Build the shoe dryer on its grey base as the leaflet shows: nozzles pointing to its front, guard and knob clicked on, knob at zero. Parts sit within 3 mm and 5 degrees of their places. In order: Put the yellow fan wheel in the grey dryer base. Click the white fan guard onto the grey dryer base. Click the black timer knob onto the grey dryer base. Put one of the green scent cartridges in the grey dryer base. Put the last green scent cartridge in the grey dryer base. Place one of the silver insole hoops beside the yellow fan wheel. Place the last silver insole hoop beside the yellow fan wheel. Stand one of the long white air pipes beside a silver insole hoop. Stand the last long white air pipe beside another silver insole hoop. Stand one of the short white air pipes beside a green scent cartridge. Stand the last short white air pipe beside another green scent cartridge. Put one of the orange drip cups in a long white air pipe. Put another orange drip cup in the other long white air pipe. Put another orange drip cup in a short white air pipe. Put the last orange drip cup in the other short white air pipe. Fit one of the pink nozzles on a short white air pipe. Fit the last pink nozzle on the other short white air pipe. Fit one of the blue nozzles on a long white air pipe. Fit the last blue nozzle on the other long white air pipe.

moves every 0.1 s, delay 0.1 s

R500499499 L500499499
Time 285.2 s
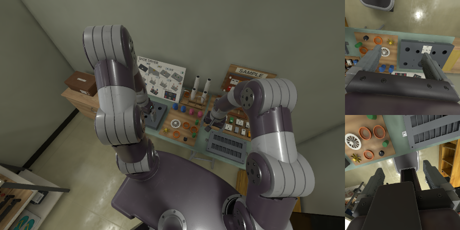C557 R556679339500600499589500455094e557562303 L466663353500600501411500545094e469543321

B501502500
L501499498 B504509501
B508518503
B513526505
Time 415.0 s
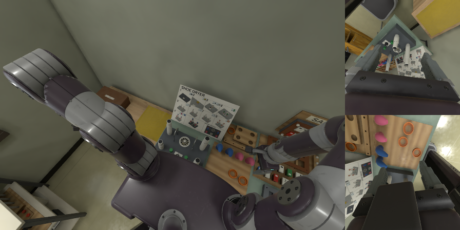C557 R600672289500600500490500401078e586547273 L429658331544590506486500599094e436549307

R502549499500501500500e521542522 Le499500500
R501552500e522548525
R500552500e522549525 Le498499501
R500553499
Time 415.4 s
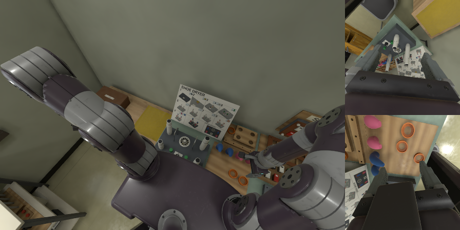C557 R600693288499600499488499401078e596564283 L429658331543590506486500599094e436548307

R500554499
R500553499
R500553499
R500551500
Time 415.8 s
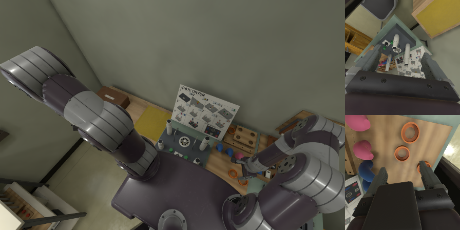C557 R600717288499600499487499401078e603587291 L429658331543590506486500599094e435548307

R500542500
R500531499
R500516499
hold
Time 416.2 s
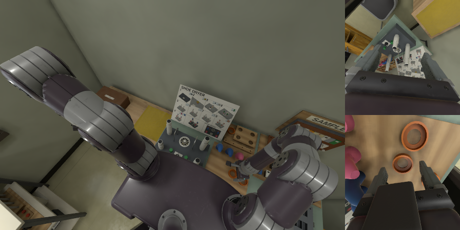C557 R600734288499600499488499401078e605606293 L429658331543590506486500599094e435548307

hold
hold
R500507499
R499514499
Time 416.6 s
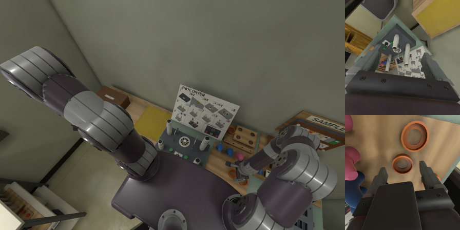C557 R600735289500600500488500401078e605607294 L429658331544590506486500599094e436548307

R499515499
R500511499
R501506499
R500501499
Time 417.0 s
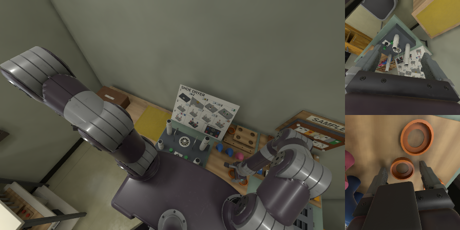C557 R600741288500600500488500401078e605613294 L429658331543590506486500599094e435548307

hold
R500499499500500500460
R500500500500500500460
R500500500500500500460
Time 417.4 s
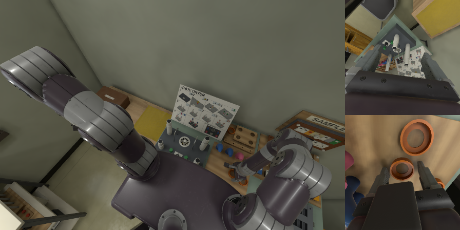C557 R600741288500600500488500401056e605614294 L429658331544590506486500599094e436548307

R500500499500500500490
R501500499500500500490
R501500499500500500490
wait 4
R498486500500499500500
R495470501500498500500
